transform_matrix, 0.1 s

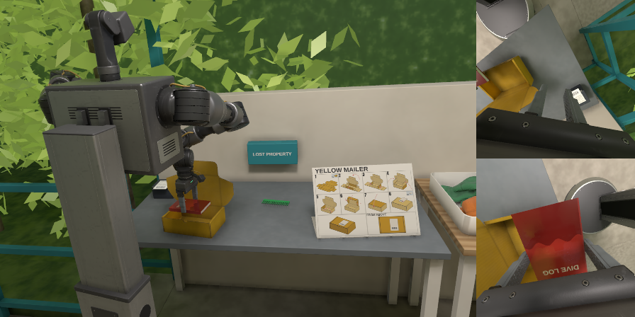R 358 -32 951, 1 0 -100, -100 -1 -1, 99. L 438 301 1121, 14 0 -99, 57 82 8, 32. Base. Camera -863 -778 1624, 87 36 -33, 36 -93 -8
right matrix: 0.013 -1.000 0.005 0.358 -1.000 -0.013 0.000 -0.032 0.000 -0.005 -1.000 0.951; gripper: 0.099
left matrix: -0.810 0.570 0.138 0.438 0.576 0.817 0.001 0.301 -0.113 0.080 -0.990 1.121; gripper: 0.032
base: 0.000 0.000 0.000

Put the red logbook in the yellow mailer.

right matrix: 0.004 -1.000 0.005 0.346 -1.000 -0.004 0.000 0.008 0.000 -0.005 -1.000 0.961; gripper: 0.089
left matrix: -0.810 0.570 0.138 0.438 0.576 0.818 0.001 0.300 -0.113 0.080 -0.990 1.121
